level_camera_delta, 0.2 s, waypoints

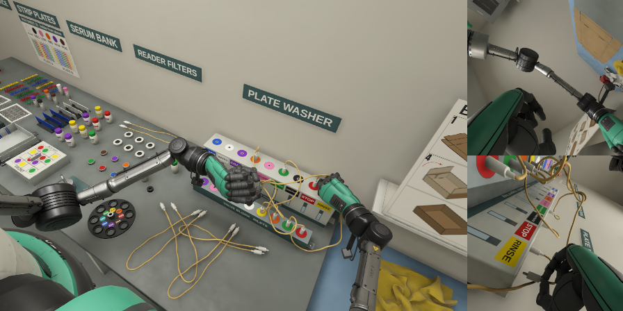R 341 586 501, 42 22 88, -89 -5 45, 0, tips 18 38 107, 19 52 108, 7 46 63, -10 43 55, -23 42 51. L 99 474 388, 99 -10 4, -4 0 100, 6, tips 17 -32 106, 18 -62 108, 6 -44 74, -10 -40 66, -21 -39 59. Base. Camera 754, 5 70 71, 100 -7 0

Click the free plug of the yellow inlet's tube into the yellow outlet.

R500509500500500500501t501510495i502491494m500500500r500500499l500500500 L500500500499500499499t500500500i500500500m499500500r500500500l500500500 B500500500
